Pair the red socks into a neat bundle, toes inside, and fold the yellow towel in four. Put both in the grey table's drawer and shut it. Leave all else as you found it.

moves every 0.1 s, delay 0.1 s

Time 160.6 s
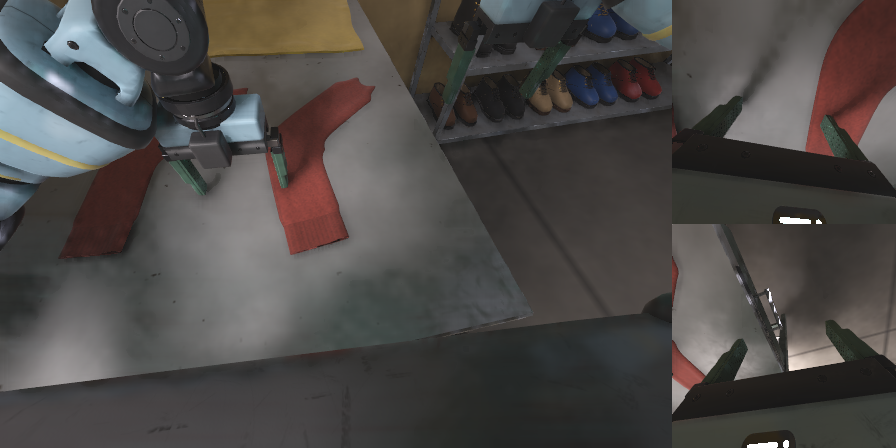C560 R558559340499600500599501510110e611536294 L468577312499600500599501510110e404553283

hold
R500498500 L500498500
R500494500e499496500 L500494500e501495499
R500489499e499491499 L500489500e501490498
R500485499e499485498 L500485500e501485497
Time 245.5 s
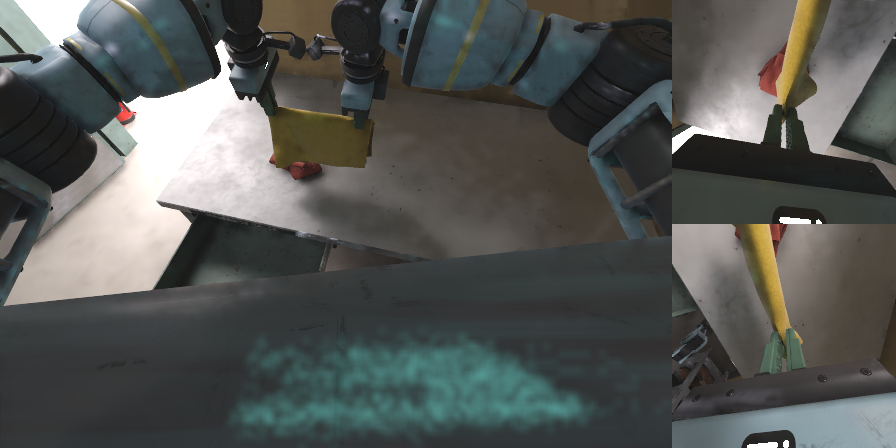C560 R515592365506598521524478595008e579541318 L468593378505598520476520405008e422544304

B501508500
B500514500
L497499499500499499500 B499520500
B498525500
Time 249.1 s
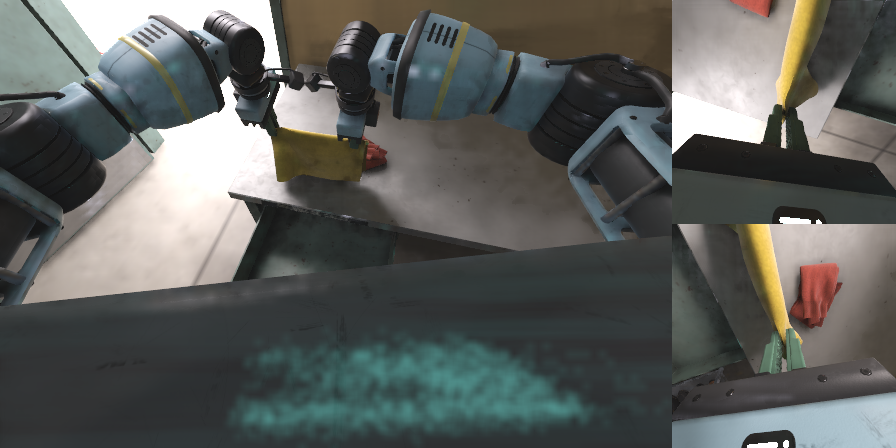C560 R513608365506597522524477594008e577549317 L466608377506597522476523406008e419551301

R492512474505500499500e505504499 L492512475505499499500e464507486
R491506468506500499500 L491506467506500499500
R491506466506500499500 L491506465506500499500
R492510467507500498500 L492510467507500498500
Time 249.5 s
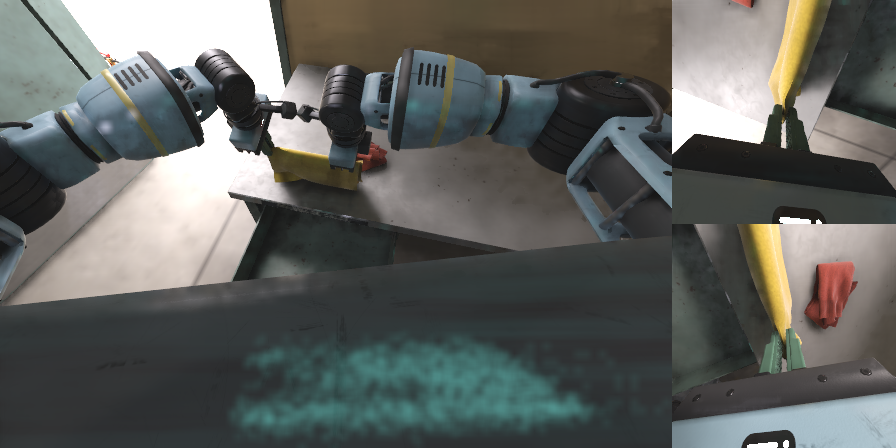C560 R510613356507595529523470593008e578552316 L463613368507595529477530407008e406555296

R493515470508500498500 L492514470508500498500
R493521471509500497500 L492520472509500498500
R493524473509500497500 L493524473509500498500
R493527475508500498500 L494527475508500498500
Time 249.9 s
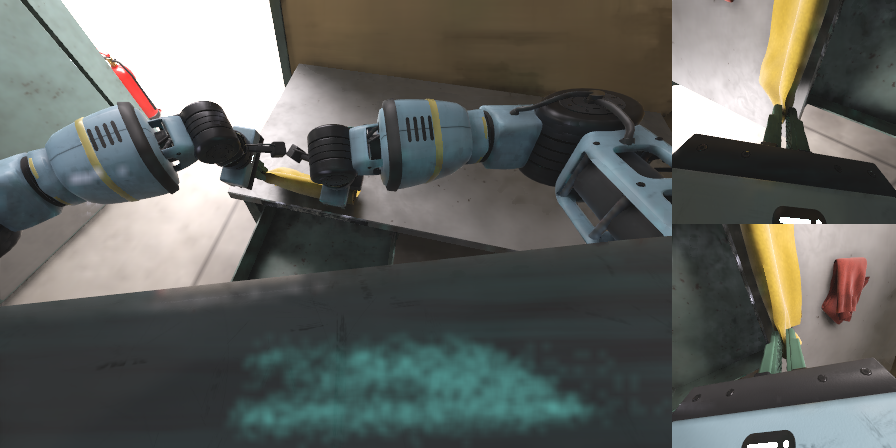C560 R506621340510590541522457588008e577556315 L459621352510590542478543412007e392560286

R493528476507500498500e486517497 L494529476507500498500
R494530476506500498500e485518496 L494531477506500499500
R494531477506499499500e485520494 L494531478505500499500
R495532480505499499500 L495532479505500499500
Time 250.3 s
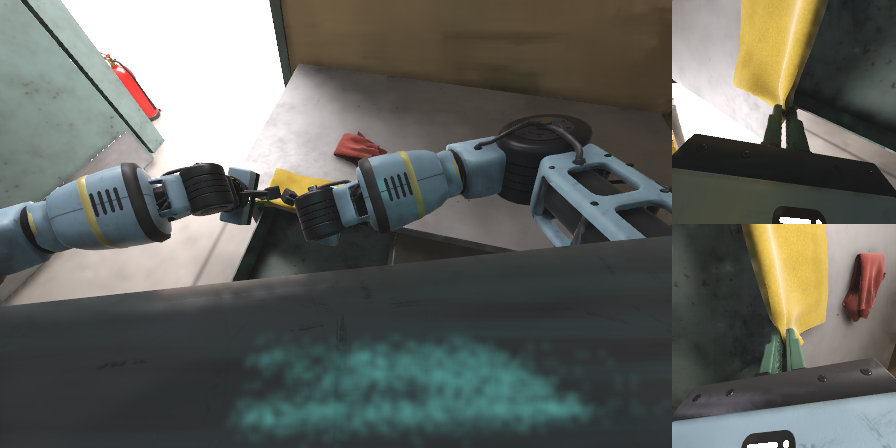C560 R503633330513586550521449583008e570564314 L456633342512586550479552417007e385568277

R496532482504500499500 L495533482505500499500
R496534484503500499500 L495535484503500499500
R496534486503500499500 L496535486503500500500
R497534487503500500500 L497534487503500500500e501516489
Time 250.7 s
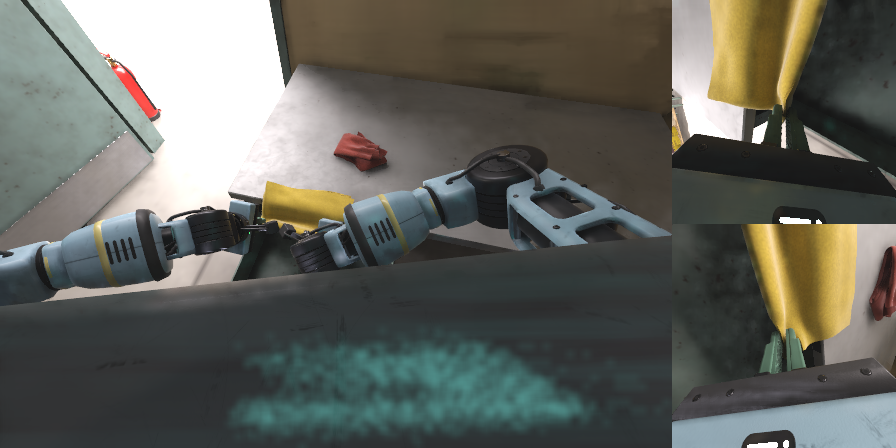C560 R501648322514583555520444580008e564575310 L454648334514583555480556420007e383576270

R497533487503499500500e488518489 L497533488503500499500
R497530487503499499500e487517489 L496530487503500499500
R496526487503500499500e487517488 L496527486503500500500
R496522485502500500500e489516488 L496523485502500500500
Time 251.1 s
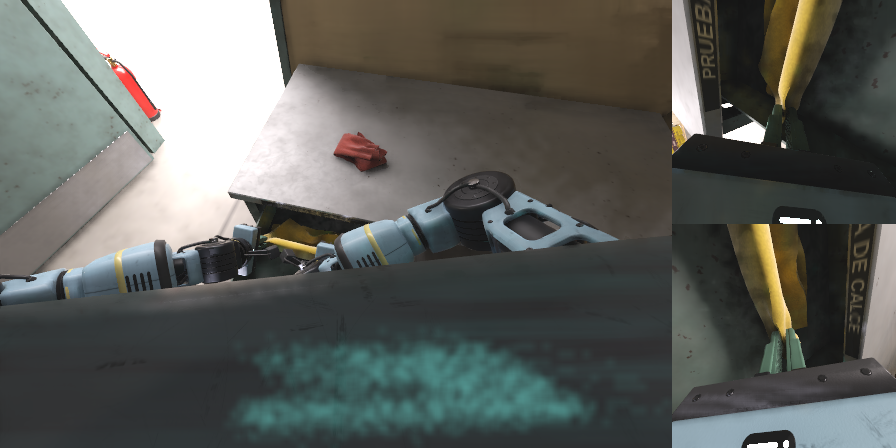C560 R500662316515580558519440578007e559583305 L453662328514580558481560422007e383583264

R496517484502500500500e490513489 L496517484502500499500
R496511482 L495511482
R495507479 L495507480501500500500
R494504479 L494503479
